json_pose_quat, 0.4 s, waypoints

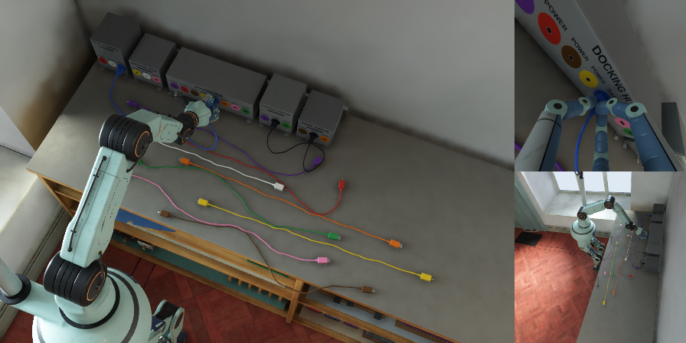R 721 -36 877, 83 -8 -55, 18 -90 40, 4, tips 0 -14 145, 0 0 138, -12 10 146. Base. Camera -202 -557 2512, 41 15 -90, 36 -93 0
{"arm": {"position": [0.721, -0.036, 0.877], "rotation": [0.138, 0.863, 0.177, 0.453], "gripper": 0.004, "thumb": [0.000, -0.014, 0.145], "index": [0.000, 0.000, 0.138], "middle": [-0.012, 0.010, 0.146]}, "base": [0.000, 0.000, 0.000]}

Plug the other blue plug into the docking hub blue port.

{"arm": {"position": [0.733, -0.036, 0.876], "rotation": [0.142, 0.862, 0.179, 0.452], "gripper": 0.018, "thumb": [0.000, 0.011, 0.129], "index": [-0.016, -0.009, 0.124], "middle": [0.018, -0.012, 0.119]}, "base": [0.000, 0.000, 0.001]}
